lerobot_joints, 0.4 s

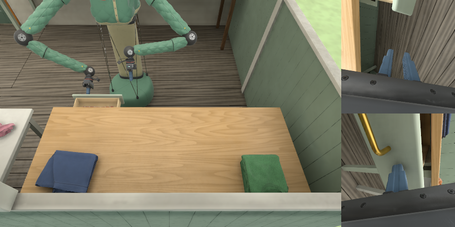R joints 59 45 -120 111 -28 -75 31, 638 -206 745, 90 0 -43, 43 1 90, 0. L joints 29 49 -67 131 12 -83 -16, 567 159 869, 56 0 -83, -83 -1 -56, 21. Torso joints 815. Base. Camera 1780 461 2116, -57 1 -82, 0 100 1
{"right_j1.pos": 58.9, "right_j2.pos": 45.1, "right_j3.pos": -120.1, "right_j4.pos": 111.3, "right_j5.pos": -27.6, "right_j6.pos": -74.7, "right_j7.pos": 30.8, "right_grip.pos": 0, "left_j1.pos": 29.3, "left_j2.pos": 48.9, "left_j3.pos": -67.1, "left_j4.pos": 130.9, "left_j5.pos": 12.5, "left_j6.pos": -83.4, "left_j7.pos": -16.4, "left_grip.pos": 20, "t1.pos": 815.0, "forward.pos": 0.0, "left.pos": 0.0, "turn_left.pos": 0.0}

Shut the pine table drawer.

{"right_j1.pos": 60.6, "right_j2.pos": 43.0, "right_j3.pos": -118.7, "right_j4.pos": 105.6, "right_j5.pos": -26.5, "right_j6.pos": -70.4, "right_j7.pos": 31.5, "right_grip.pos": 0, "left_j1.pos": 29.4, "left_j2.pos": 48.9, "left_j3.pos": -67.0, "left_j4.pos": 130.9, "left_j5.pos": 12.5, "left_j6.pos": -83.4, "left_j7.pos": -16.4, "left_grip.pos": 20, "t1.pos": 814.6, "forward.pos": 0.0, "left.pos": 0.1, "turn_left.pos": 0.0}
